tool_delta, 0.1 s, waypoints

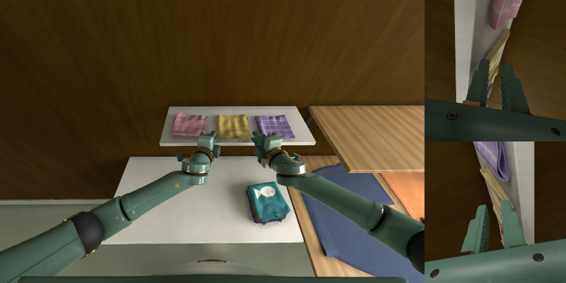R 166 468 447, -26 26 93, 1 96 -27, 16. L 4 471 451, 25 27 93, 1 -96 28, 16. Base. Head 0 48. Camera 1657, 0 74 67, 100 0 0

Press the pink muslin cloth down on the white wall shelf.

R501504489502500499500 L501496489497499501500 B500500500 E499500
